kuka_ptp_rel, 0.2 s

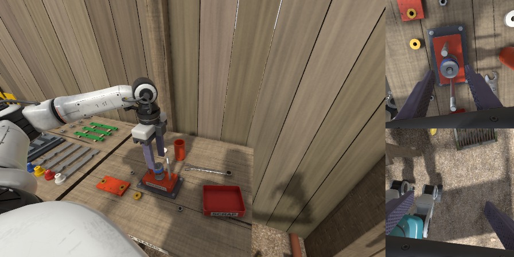R joints 128 63 -84 119 -52 115 -114, 300 -270 362, 0 0 -100, 0 -100 0, 128. L joints 51 83 -45 114 -92 97 -39, 368 416 136, -1 0 -100, 93 36 -1, 56. Torso joints 378. Base. Camera 138 56 546, 64 53 -56, 64 -77 0

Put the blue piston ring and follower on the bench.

L: PTP_REL {A1 -0.95, A2 0.46, A3 -0.46, A4 0.32, A5 -0.51, A6 -1.70, A7 -0.10}
